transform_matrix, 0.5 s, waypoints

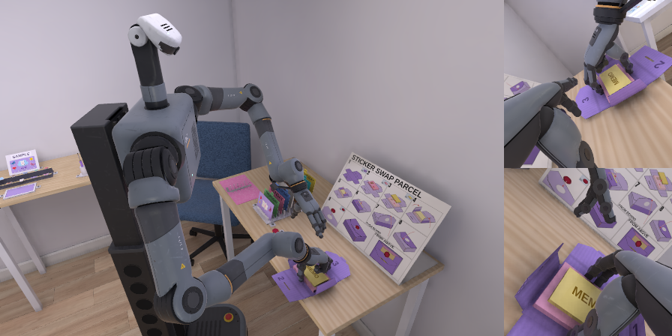R 487 -117 18, 2 0 -100, 90 43 1, 74, tips 16 2 124, 28 91 125, 6 92 124, -13 40 60. L 492 47 77, 0 -9 -100, -51 86 -8, 96, tips 17 28 115, 34 -144 95, 6 -99 124, -17 -99 121. Base. Camera 300 -827 852, 0 86 -50, 100 -3 -5
right matrix: -0.427 0.904 0.017 0.487 0.904 0.427 -0.003 -0.117 -0.010 0.014 -1.000 0.018; gripper: 0.074; thumb: 0.016 0.002 0.124; index: 0.028 0.091 0.125; middle: 0.006 0.092 0.124; ring: -0.013 0.040 0.060
left matrix: -0.859 -0.512 0.003 0.492 -0.510 0.856 -0.088 0.047 0.043 -0.077 -0.996 0.077; gripper: 0.096; thumb: 0.017 0.028 0.115; index: 0.034 -0.144 0.095; middle: 0.006 -0.099 0.124; ring: -0.017 -0.099 0.121
base: 0.000 0.000 0.000

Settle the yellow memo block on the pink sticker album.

right matrix: -0.428 0.904 0.020 0.484 0.904 0.428 -0.002 -0.119 -0.010 0.017 -1.000 0.021; gripper: 0.059; thumb: 0.017 0.014 0.124; index: 0.028 0.086 0.125; middle: 0.006 0.087 0.124; ring: -0.013 0.041 0.058
left thumb: 0.016 0.031 0.112; index: 0.033 -0.145 0.094
